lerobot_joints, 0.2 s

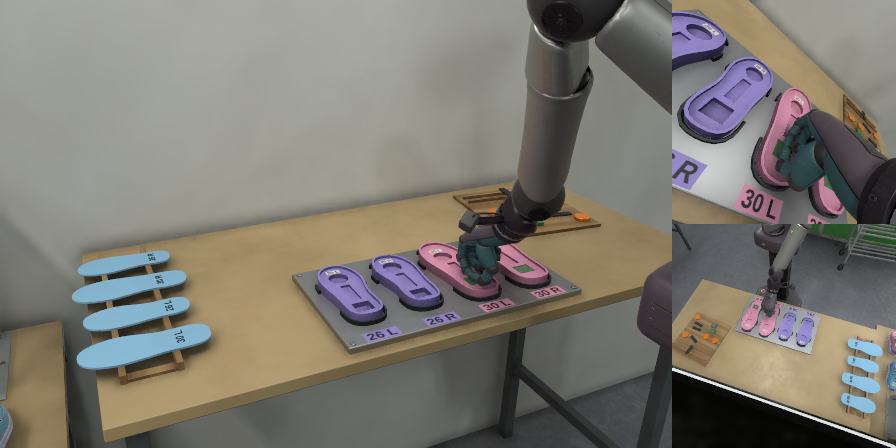R joints -56 57 -38 119 -21 -22 63, 492 141 17, 1 0 -100, 100 0 1, 0, tips 18 42 102, 19 55 104, 6 43 72, -10 40 64, -21 39 57. Torso joints 750. Base. Camera -315 741 555, 85 -35 -40, -39 -92 -1
{"j1.pos": -55.5, "j2.pos": 56.6, "j3.pos": -38.4, "j4.pos": 119.3, "j5.pos": -20.9, "j6.pos": -22.1, "j7.pos": 62.7, "grip.pos": 0, "thumb_x.pos": 18.3, "thumb_y.pos": 42.2, "thumb_z.pos": 102.3, "index_x.pos": 19.3, "index_y.pos": 54.6, "index_z.pos": 103.6, "middle_x.pos": 6.4, "middle_y.pos": 43.4, "middle_z.pos": 71.7, "ring_x.pos": -10.0, "ring_y.pos": 40.1, "ring_z.pos": 63.7, "little_x.pos": -21.1, "little_y.pos": 38.8, "little_z.pos": 57.2, "t1.pos": 749.5, "forward.pos": 0.0, "left.pos": 0.0, "turn_left.pos": 0.0}

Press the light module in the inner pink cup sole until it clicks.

{"j1.pos": -55.4, "j2.pos": 52.8, "j3.pos": -38.5, "j4.pos": 120.5, "j5.pos": -22.9, "j6.pos": -19.7, "j7.pos": 62.0, "grip.pos": 0, "thumb_x.pos": 18.9, "thumb_y.pos": 47.4, "thumb_z.pos": 99.8, "index_x.pos": 19.9, "index_y.pos": 48.3, "index_z.pos": 101.7, "middle_x.pos": 6.3, "middle_y.pos": 43.5, "middle_z.pos": 69.8, "ring_x.pos": -10.0, "ring_y.pos": 40.2, "ring_z.pos": 61.7, "little_x.pos": -20.1, "little_y.pos": 38.8, "little_z.pos": 55.9, "t1.pos": 749.3, "forward.pos": 0.1, "left.pos": -0.1, "turn_left.pos": 0.0}
